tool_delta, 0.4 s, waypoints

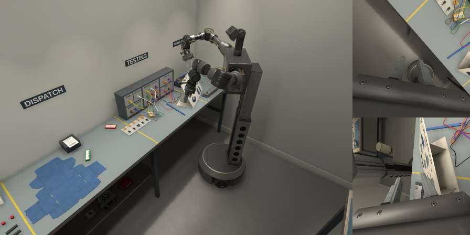R 142 866 2010, 22 74 -63, -82 49 29, 44. L 64 818 1272, -28 96 2, 9 0 100, 30. Base. Camera 1231, 0 61 79, 100 0 0

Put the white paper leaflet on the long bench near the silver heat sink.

R505458471501500500500 L500500500 B500500500
